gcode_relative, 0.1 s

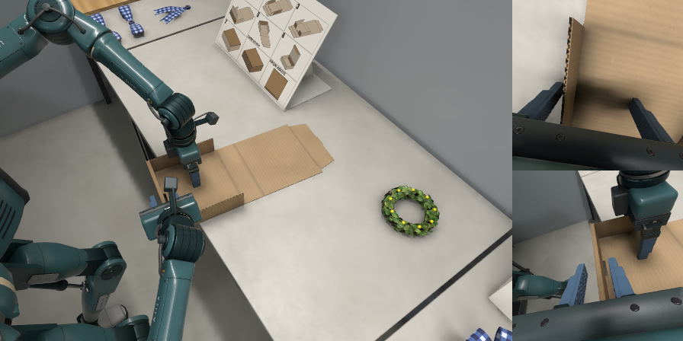R 389 -54 931, 7 86 -51, 100 -9 0, 33. L 488 45 868, 1 5 -100, -11 -99 -5, 100. Base. Camera 338 -531 1616, 32 51 -80, 86 -52 1

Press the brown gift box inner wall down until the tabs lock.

T1 G91 G1 X2.8 Y-8.4 Z5.0 A-1.2 B0.1 C-3.4 S33.0
T2 G91 G1 X0.1 Y1.7 Z7.8 A0.0 B0.1 C0.0 S103.5
